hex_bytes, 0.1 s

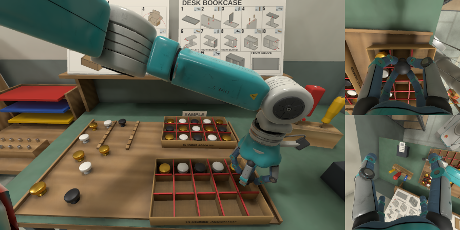R 287 -162 220, 42 91 -1, -72 34 60, 126, tips 0 -73 123, 72 0 123, 0 72 123, -72 0 123. L 193 325 229, 1 100 0, 71 -1 -70, 29, tips 0 21 123, 22 0 123, 0 -21 123, -21 0 123. Base. Head 37 32. Camera 406, 0 53 85, 100 0 0

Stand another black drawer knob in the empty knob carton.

80080080080080080000080080080080080080080080080080080080080680080B800800800E25800800800800800800800800800800800800800800800800800
